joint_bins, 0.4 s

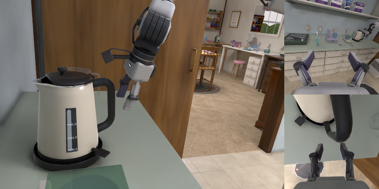R joints 144 72 100 -102 -57 61, 411 -657 142, 0 -33 -94, -58 -77 27, 52. L joints 120 44 85 68 -72 38, 616 358 307, 49 -87 -10, -86 -49 10, 96. Torso joints 806. Camera 924 -340 370, -84 -43 -33, -48 87 9

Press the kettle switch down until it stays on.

82 77 116 146 189 212 57 130 129 131 126 130 127 255 128
